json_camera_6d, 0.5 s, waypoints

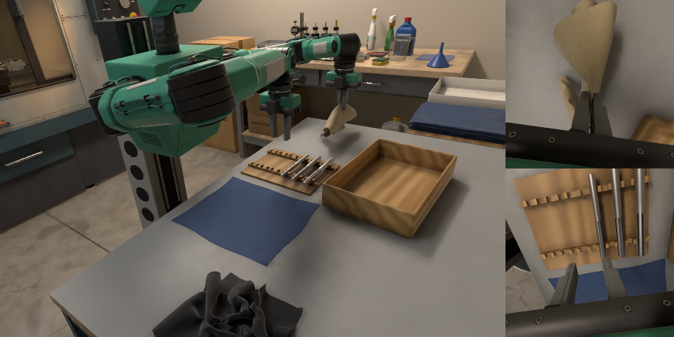R 82 -99 961, 6 88 47, 79 24 -56, 34. L 321 -224 1178, 7 88 47, 82 22 -53, 3. Base. Camera 514, -6 -88 -48
{"right": {"position": [0.082, -0.099, 0.961], "rotation": [0.605, -0.409, 0.683, 0.794, 0.242, -0.558], "gripper": 0.034}, "left": {"position": [0.321, -0.224, 1.178], "rotation": [0.573, -0.422, 0.703, 0.817, 0.222, -0.533], "gripper": 0.003}, "base": [0.000, 0.000, 0.000]}

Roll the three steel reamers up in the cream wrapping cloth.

{"right": {"position": [0.081, -0.099, 0.961], "rotation": [0.605, -0.410, 0.683, 0.794, 0.242, -0.558], "gripper": 0.034}, "left": {"position": [0.329, -0.231, 1.166], "rotation": [0.572, -0.423, 0.702, 0.817, 0.220, -0.533], "gripper": 0.000}, "base": [0.000, 0.000, 0.000]}
